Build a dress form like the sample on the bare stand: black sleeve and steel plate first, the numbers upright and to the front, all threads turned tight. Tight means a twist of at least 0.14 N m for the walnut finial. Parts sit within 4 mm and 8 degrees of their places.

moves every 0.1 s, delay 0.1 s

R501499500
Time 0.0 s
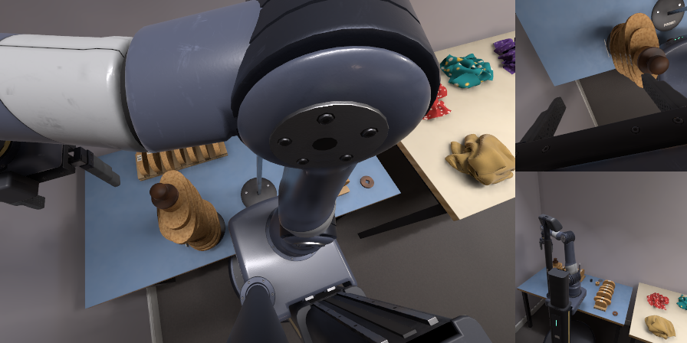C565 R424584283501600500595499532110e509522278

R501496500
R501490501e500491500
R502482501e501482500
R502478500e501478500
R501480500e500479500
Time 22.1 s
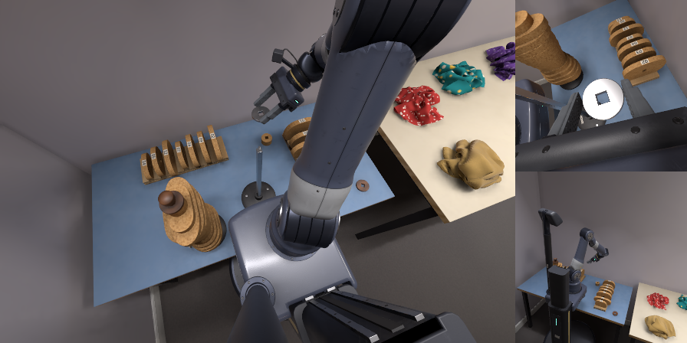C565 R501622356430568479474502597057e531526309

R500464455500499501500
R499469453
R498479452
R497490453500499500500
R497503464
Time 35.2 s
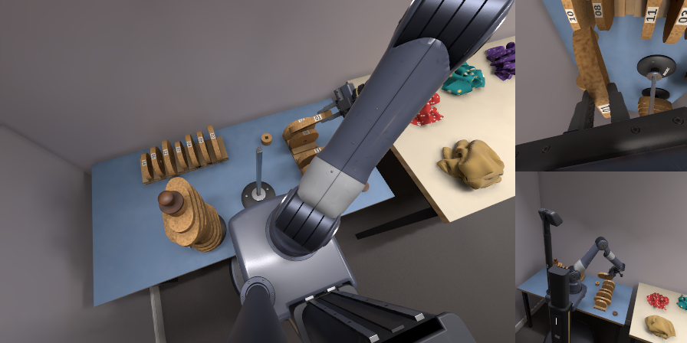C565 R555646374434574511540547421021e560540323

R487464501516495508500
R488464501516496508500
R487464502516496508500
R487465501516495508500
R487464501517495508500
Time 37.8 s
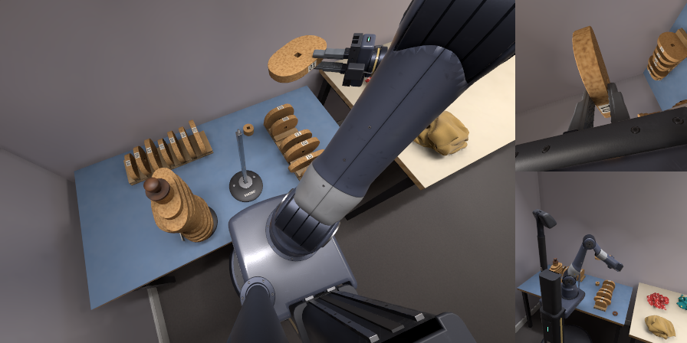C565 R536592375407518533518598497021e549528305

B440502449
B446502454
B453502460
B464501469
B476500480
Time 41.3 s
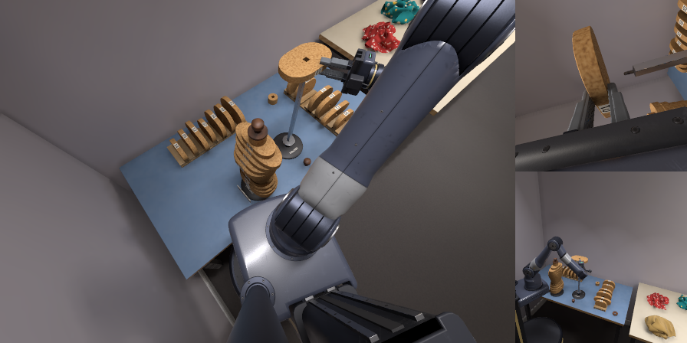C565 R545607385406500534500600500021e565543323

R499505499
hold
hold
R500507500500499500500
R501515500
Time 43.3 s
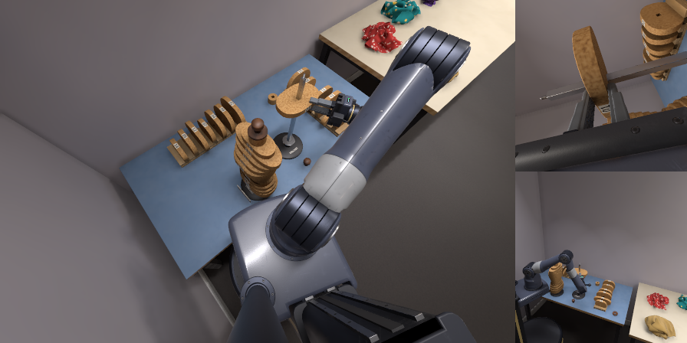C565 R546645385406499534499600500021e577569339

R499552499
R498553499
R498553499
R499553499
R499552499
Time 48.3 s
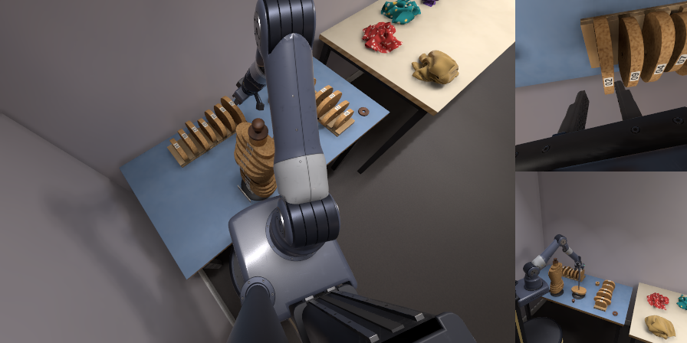C565 R480677420466586537430503428039e511557349

R492517500498509501500
R497508500499505500500
hold
R500499499
hold
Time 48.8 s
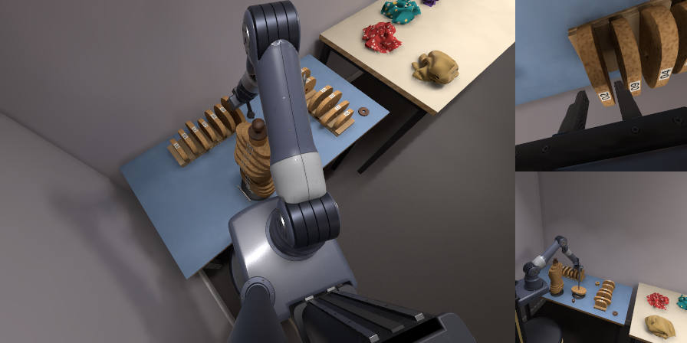C565 R477684419469587539422500437039e506562351

hold
R498508502
R496517506
R495518507
R496513505
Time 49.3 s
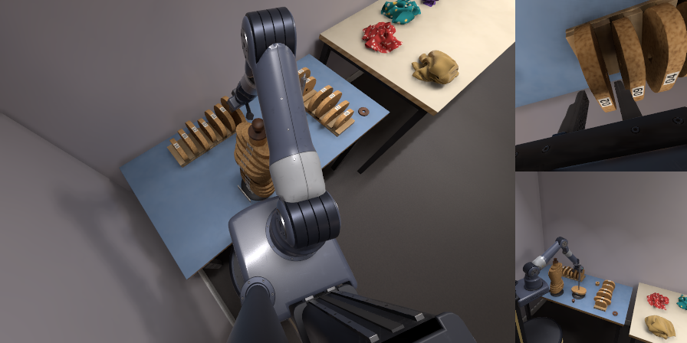C565 R475689421469587538422500437039e505566353

R498507502500500500500
hold
hold
R501499499500500500461
hold
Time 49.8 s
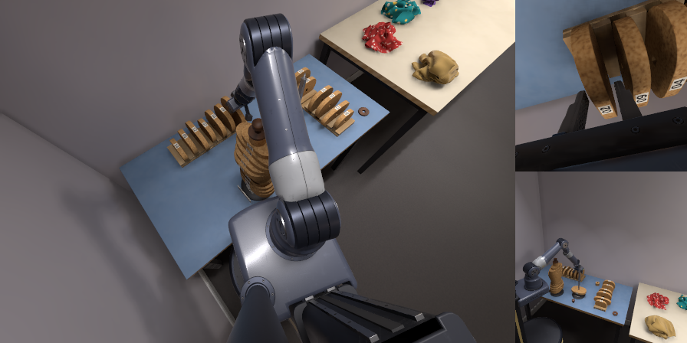C565 R474691422469587538422500437039e504569355

hold
hold
hold
hold
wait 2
R501488500
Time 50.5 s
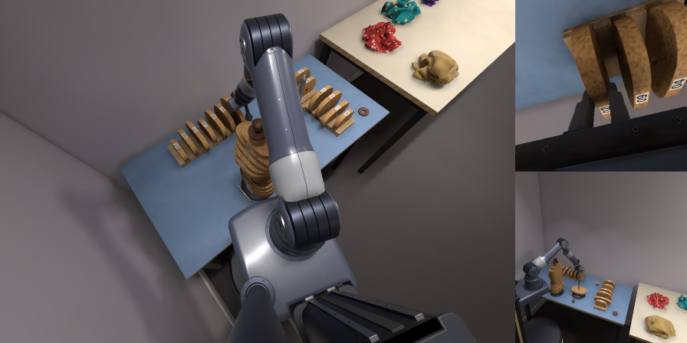C565 R474691422469587538422500437021e504569355

R501476500501499500500
R504468501504494499500
R509465503506489498500
R515459506508486498500
R520454507510485498500
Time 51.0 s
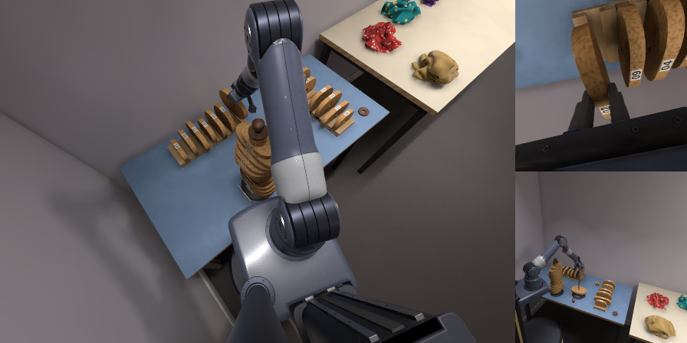C565 R477677424467585540430506429021e507561351

R523453507511485498500
R526452508512485498500
R529453507512485498500
R529454506512486499500
R529454505513486499500
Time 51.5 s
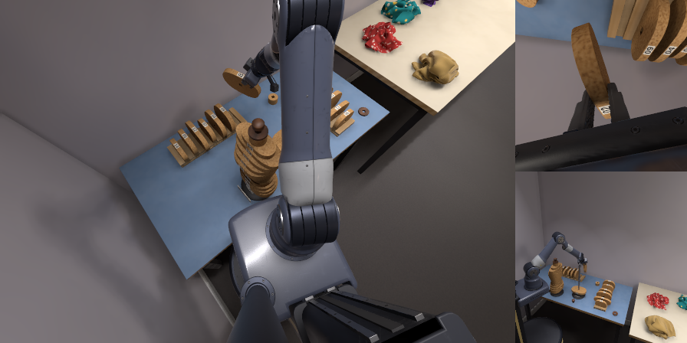C565 R490652428458578547453525416021e519548342

R529457503513486500500
R529459501513487500500
R529460499514488501500
R529462496514488501500
R530464493514488501500
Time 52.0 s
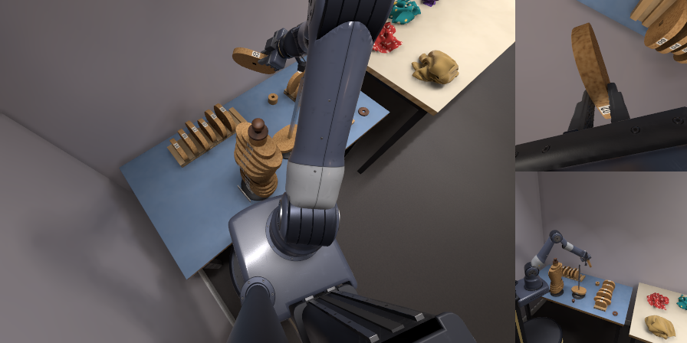C565 R506630429445565553474546415021e530539333

R530466490515488501500
R528469486515488501500
R528472483515489501500
R528476479515489502500
R527480476516489502500
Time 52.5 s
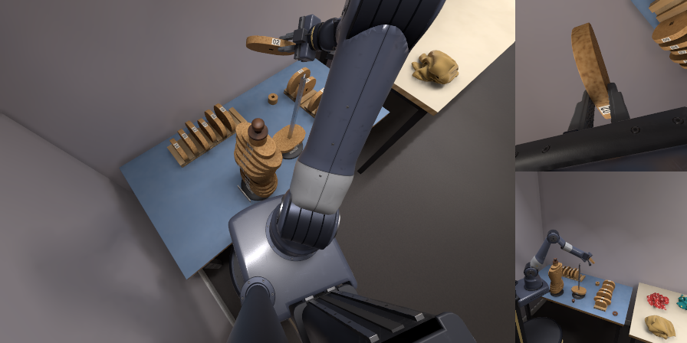C565 R523612420431547555491570429021e541534323

R526483474516489502500
R525486472516490502500
R523488471516490502500
R522490470516490502500
R521492470516490502500
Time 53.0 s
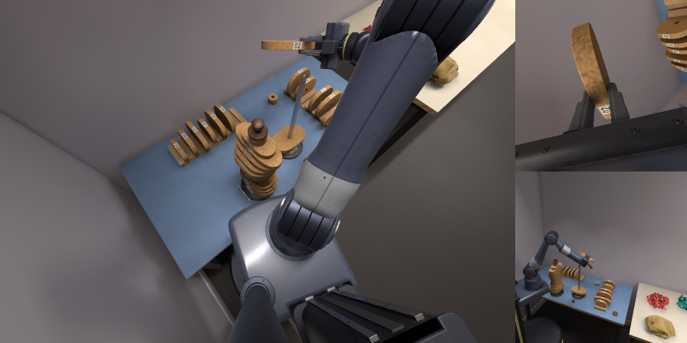C565 R535605407421530553500587450021e548534319

R519496470516490503500
R517500470515490503500
R514503471516491503500
R511506474516491502500
R508511479515491502500
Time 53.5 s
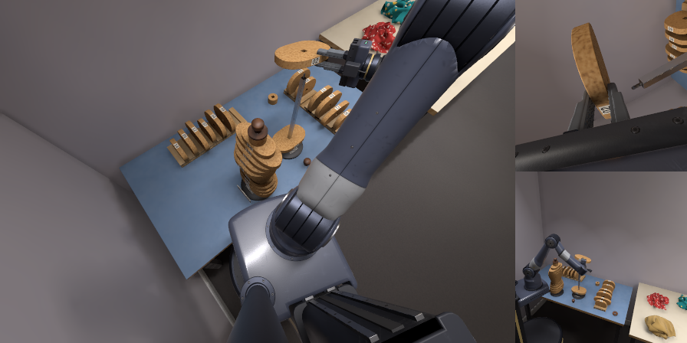C565 R544604391411511545502598479021e558537318

R505513483513491502500
R502513489511493502500
R500510494508496502500
R499506497504498501500
hold
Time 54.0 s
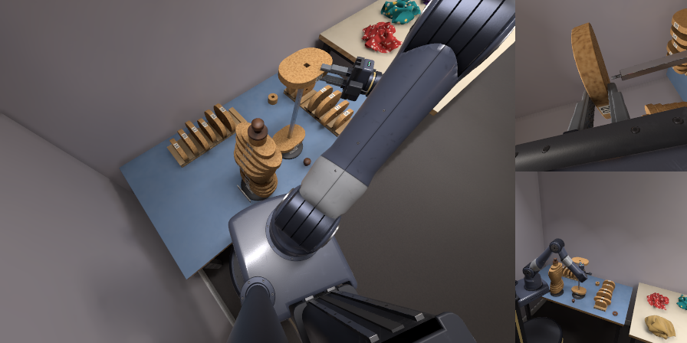C565 R546610384406500535500600500021e566544324

hold
hold
hold
R499507500
R499515500
R499515500
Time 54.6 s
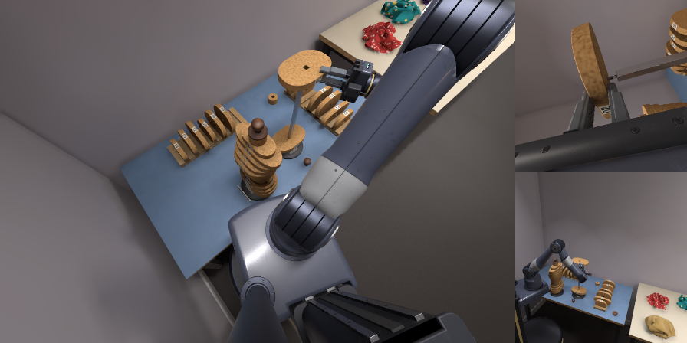C565 R546612385406500535500600500021e566545325

R499511499
R499510499
R500509500
R499506500
hold
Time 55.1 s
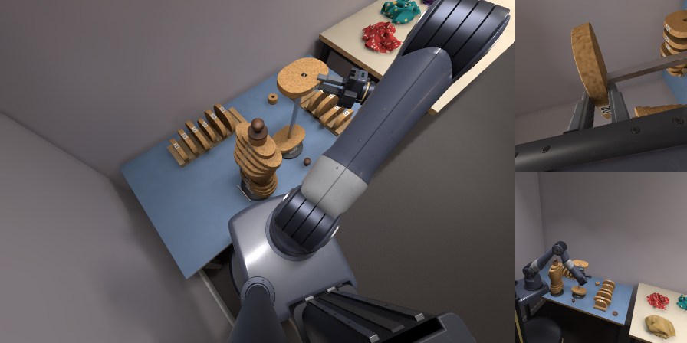C565 R546618385406500535500600500021e569549328

hold
hold
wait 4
R499512500
R499527500
R499540500
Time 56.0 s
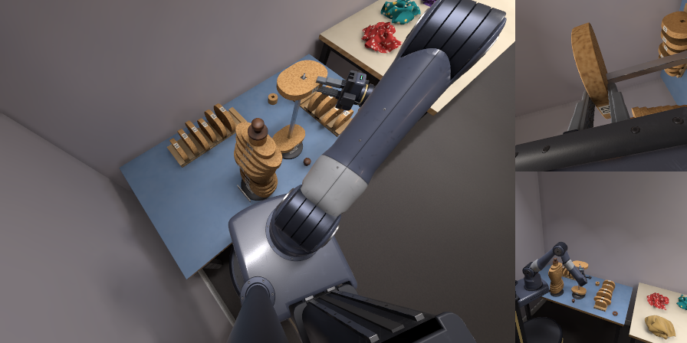C565 R546622385406500535500600500021e570550329

R498547500
R498553500
R498554500
R499554500
R499555500
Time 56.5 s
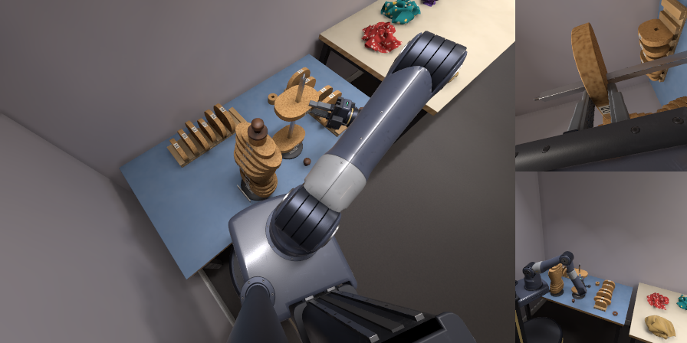C565 R546649385406500535500600500021e578569339

R498554500
R498555499
R498554500
R498552500
R499544500
